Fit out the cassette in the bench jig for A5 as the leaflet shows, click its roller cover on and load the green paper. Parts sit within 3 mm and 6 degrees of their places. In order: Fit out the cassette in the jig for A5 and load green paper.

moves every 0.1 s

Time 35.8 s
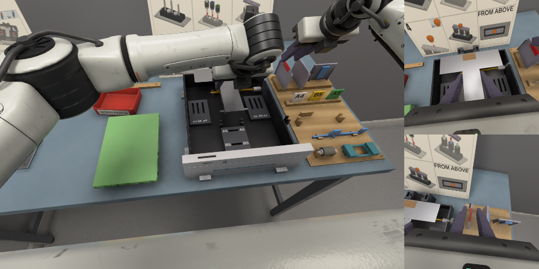C557 R568584384494582557599499512030e612556287 L518593361494582557599499512054e450538299 E494556

hold
hold
hold
L500506499
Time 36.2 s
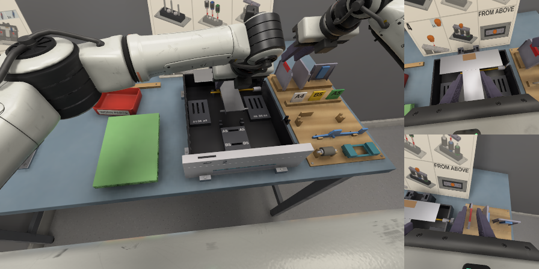C557 R568584384494582557599499512030e612556287 L518593361494582557599499512054e451538299 E494556

L500513498
L500517498
L500517499
L500515500
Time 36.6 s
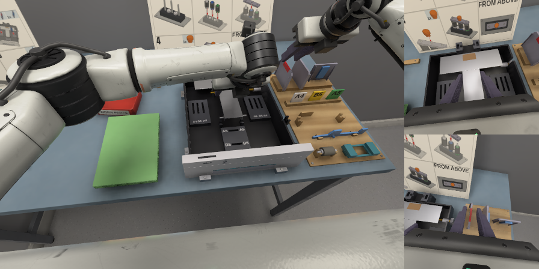C557 R568584384494582557599499512030e612556287 L518600360493582557599499512054e451541298 E494556

L500513500
L500511500
L500509500
L500508500
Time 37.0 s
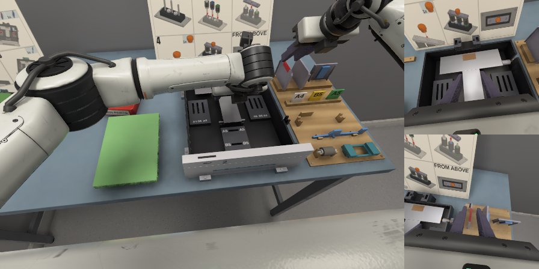C557 R568584384494582557599499512030e612556287 L518605361493582557599499512054e451544298 E494556

L500507499
L500504500
hold
L500500500500500500500
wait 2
L500500500500500500517
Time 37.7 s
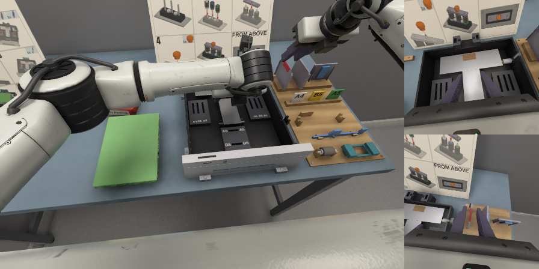C557 R568584384494582557599499512030e612556287 L518607360493582557599500512054e451545298 E494556

hold
hold
hold
hold
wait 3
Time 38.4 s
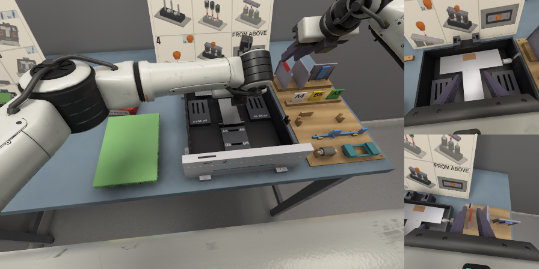C557 R568584384494582557599499512030e612556287 L518607360493582557599500512071e451545298 E494556

R500508499 L499489500499500500500
R500516499 L495478498499500499500
R500521499 L485472493497499497500
R500522500 L472471489493498496460
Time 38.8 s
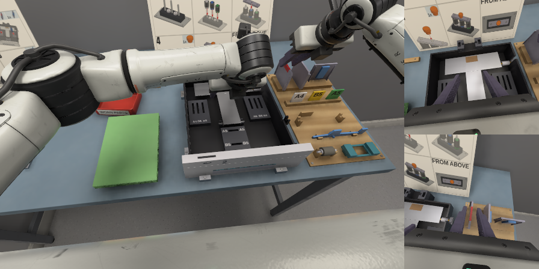C557 R568589383493582557599500512030e612558286 L516601360494583556599499512071e447541299 E494556

R499517500 L461475485491497494460
R500511500500500501470 L455481481490496493460
R500505500 L451487479489496492500
R500502500500500500500 L450490479488496492500
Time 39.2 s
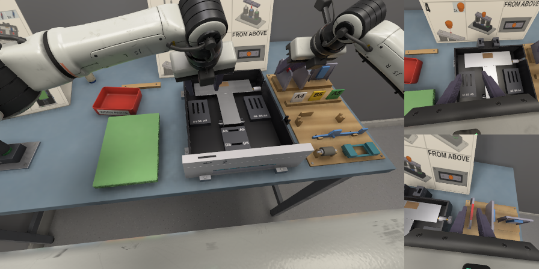C557 R568596383493582557599500512030e613560285 L496590351502590543598489518052e424539298 E494556

L450493479488496492473
L450495478489497491500
L450496478489497491500
L449497478489496491500
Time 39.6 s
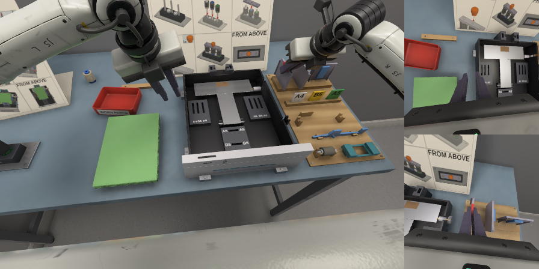C557 R568596383493582557599500512004e613560285 L475587342513595529594479526025e401541289 E494556

L450498479489496490500
L450498479489496490500
L450499478490497490500
L451499478490497490500
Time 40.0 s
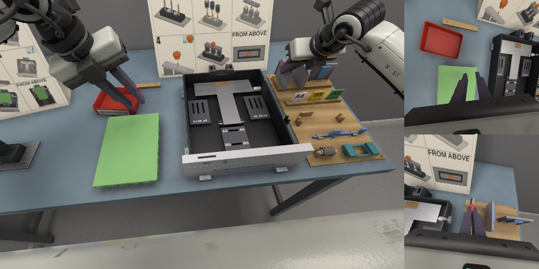C557 R568596383493582557599500512004e613560285 L453585332527595516589469534025e382544273 E494556

L452501480490496490500
L455503481491496490500
L463508484493498492500
L474512489495499495500
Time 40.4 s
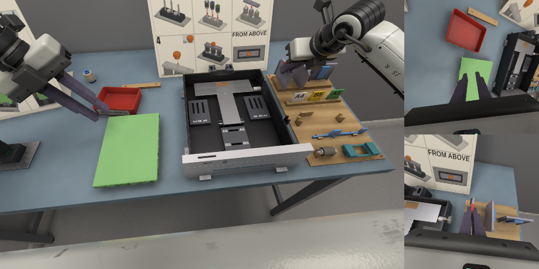C557 R568596383493582557599500512004e613560285 L434587324540591507582461543025e371545256 E494556

R500500500 L487514495498499497500
L496513499
L499508500
L500503500
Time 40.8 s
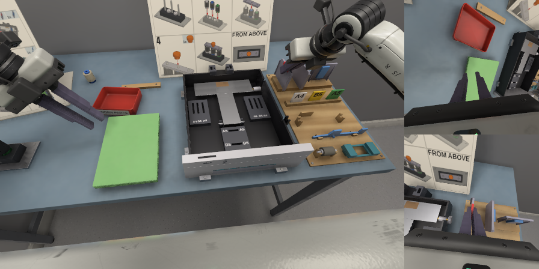C557 R568596383493582557599500512004e613560285 L430592323543590505580459544025e370546253 E494556

hold
hold
R500490500
R499480500
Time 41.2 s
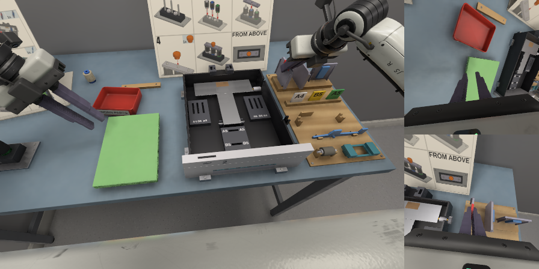C557 R568593383493582557599500512004e613559285 L430592323542590505580460544025e370546252 E494556

R493473497
R485470493
R473473488
R462481483
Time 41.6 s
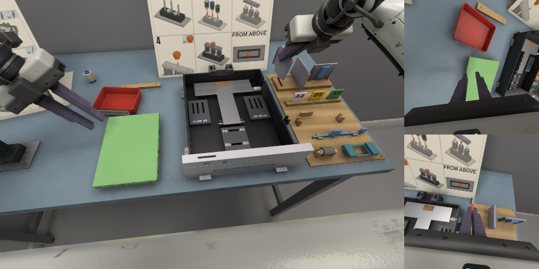C557 R559581379493582557599500512004e610556289 L430592323542590505580460544025e370546253 E494556

R456489481
R454494480
R453499479
R453501480
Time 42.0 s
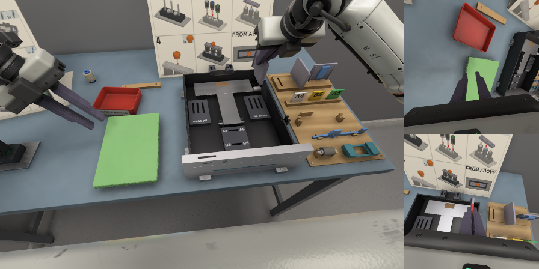C557 R538579370493582557599500512004e602557295 L430592323542590505580460544025e370546253 E494556

R453504480
R454505479499499500500
R454506479e474495515
R454507480e476487516
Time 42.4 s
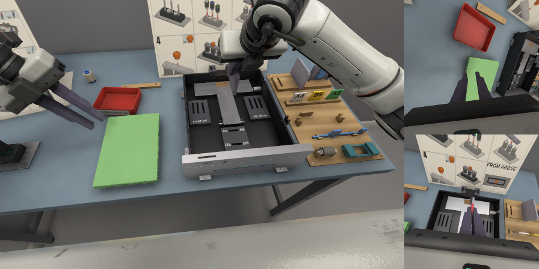C557 R518582361493582557599499512004e590558302 L430592323542590505580460544025e370546253 E494556

R455509480e475487515 Le500497500
R457511481e474487513
R464513484e476494509
R473516488e481504504
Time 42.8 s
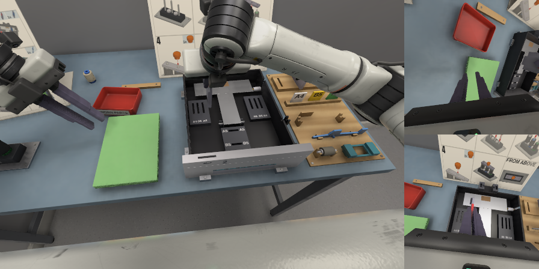C557 R501587353493582557599499513004e578553308 L430592323542590505580460544025e370545253 E494556

R486516493
R495512498
R499506500
hold
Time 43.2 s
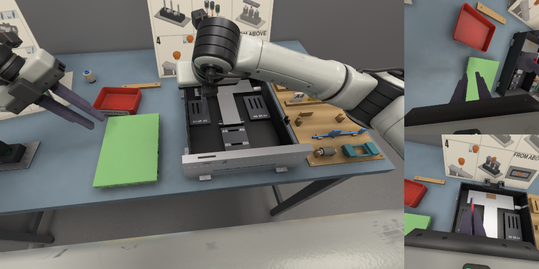C557 R499591352493582556599500513004e576556307 L430592323542590505580460544025e369545252 E494556

hold
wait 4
R500502500
R500504500
R500505500
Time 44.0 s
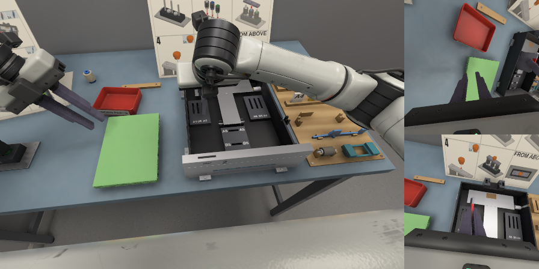C557 R499592352493582556599500513004e576556307 L430592323542590505580460544025e369545252 E494556

R500505501
R500505501
R500505500
R500506499
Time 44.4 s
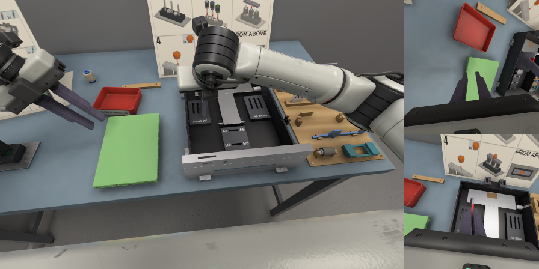C557 R499594352493582557599500513004e576557307 L430592323542590505580460544025e369545252 E494556

R500506499
R500506499
R500505499
hold
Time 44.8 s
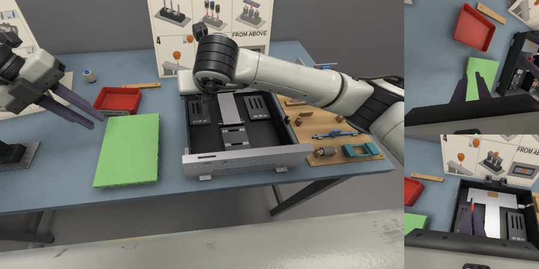C557 R499596352493582557599500513004e576558306 L430592323542590505580460544025e369545253 E494556

hold
R500500500500500500500
hold
hold
hold
R500500500500500500516
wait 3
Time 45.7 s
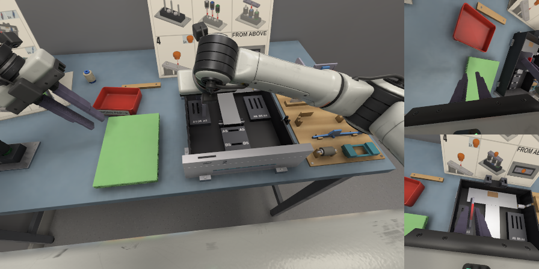C557 R499596352493582557599500513020e576558306 L430592323542590505580460544025e369545253 E494556

hold
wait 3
R500491500
R500480500
R503472501e499481506
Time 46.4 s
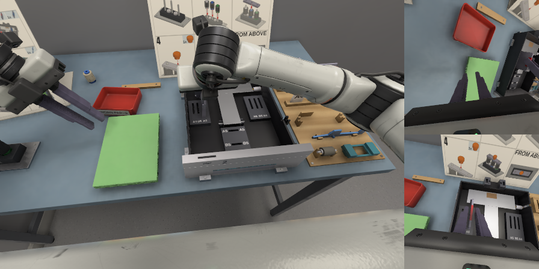C557 R499592352493582557599500513020e576556307 L430592323542590505580460544025e369545252 E494556

R510468504499500500514e508471506
R524472509e522477500
R537479514e532487493
R546488518e539494487
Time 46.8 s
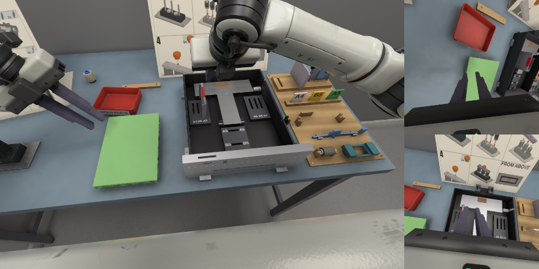C557 R508581356493582556599500513022e584547307 L430592323543590505580460544025e369545253 E494556

R550494519e540497483
R551497519e538498481
R551497520e537497479
R551497520e533495479
